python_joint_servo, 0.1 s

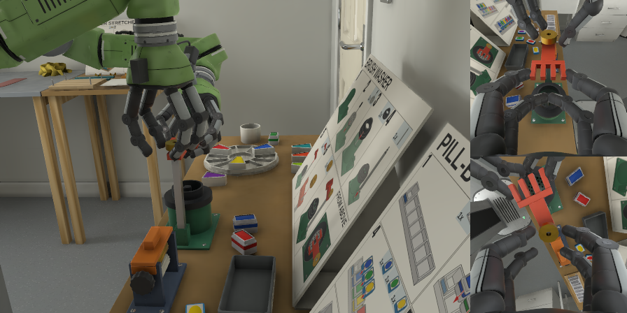R joints -20 -29 77 65 60 -148 101, 422 -76 980, 0 0 -100, 93 -37 0, 36, tips 18 -25 146, 18 26 146, -18 25 147, -18 -25 146. L joints 6 -32 74 43 97 -114 29, 428 19 946, -1 -87 -50, -100 1 -1, 43, tips 19 28 147, 18 -31 147, -18 -7 140, -18 6 140. Torso joints 794. Base. Camera 611 -721 1197, -13 93 -34, 99 12 -5
right.servo_j([-0.343, -0.515, 1.351, 1.132, 1.048, -2.580, 1.769])
right.gripper.move(0.036)
right.move_thumb(0.018, -0.025, 0.146)
right.move_index(0.018, 0.026, 0.146)
right.move_middle(-0.018, 0.025, 0.147)
right.move_ring(-0.018, -0.025, 0.146)
left.servo_j([0.113, -0.557, 1.283, 0.753, 1.700, -1.993, 0.509])
left.gripper.move(0.043)
left.move_thumb(0.019, 0.028, 0.147)
left.move_index(0.018, -0.031, 0.147)
left.move_middle(-0.018, -0.007, 0.140)
left.move_ring(-0.018, 0.006, 0.140)
torso.move(0.794)
base.move(0.000, 0.000, 0.000)

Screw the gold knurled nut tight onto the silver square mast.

right.servo_j([-0.333, -0.467, 1.312, 1.128, 1.060, -2.594, 1.284])
right.gripper.move(0.037)
right.move_index(0.018, 0.027, 0.146)
right.move_middle(-0.018, 0.026, 0.146)
right.move_ring(-0.018, -0.026, 0.146)
left.servo_j([0.113, -0.553, 1.275, 0.757, 1.701, -1.993, 0.508])
left.gripper.move(0.028)
left.move_thumb(0.018, 0.009, 0.141)
left.move_index(0.019, -0.001, 0.136)
left.move_middle(-0.018, -0.004, 0.139)
left.move_ring(-0.018, 0.004, 0.139)
torso.move(0.795)
